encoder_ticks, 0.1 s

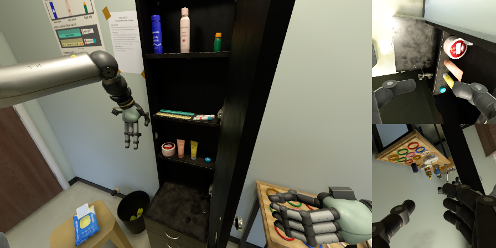R joints 22 76 -5 133 -48 39 2, 395 -137 521, 5 93 -37, -95 15 26, 40, tips 0 -37 145, 23 21 147, 0 21 147, -23 21 147. L joints 149 53 -130 95 -77 26 -52, 579 373 567, 34 -10 -93, 94 2 34, 47, tips 0 33 129, 23 -98 133, 0 -31 130, -23 -100 131. Torso joints 690. Base. Head 17 25. Camera 141 27 847, 86 27 -43, 30 -95 0
2302,2916,1996,3567,1507,2488,2069,40,0,-37,145,23,21,147,0,21,147,-23,21,147,3744,2651,569,3124,1171,2346,1456,47,0,33,129,23,-98,133,0,-31,130,-23,-100,131,690,0,0,2048,2245,2333

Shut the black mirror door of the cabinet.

2377,2816,1868,3514,1488,2480,1947,25,0,-24,145,23,16,147,0,16,147,-23,16,147,3746,2741,547,3149,1170,2319,1427,47,0,33,129,23,-102,129,0,-31,130,-23,-104,128,690,0,0,2048,2245,2333
